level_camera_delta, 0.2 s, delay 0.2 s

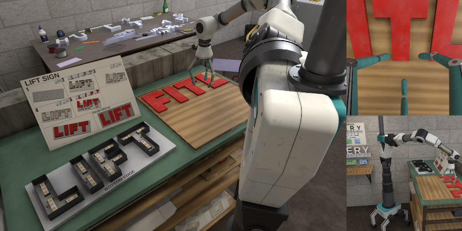R 138 615 1094, 0 100 0, 99 0 11, 77, tips 0 -45 200, 39 22 199, -39 23 199. Base. Camera 1549, -2 60 80, 100 3 0

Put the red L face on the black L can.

R569513574501475500501t500500500i499500500m500500500 B500500500
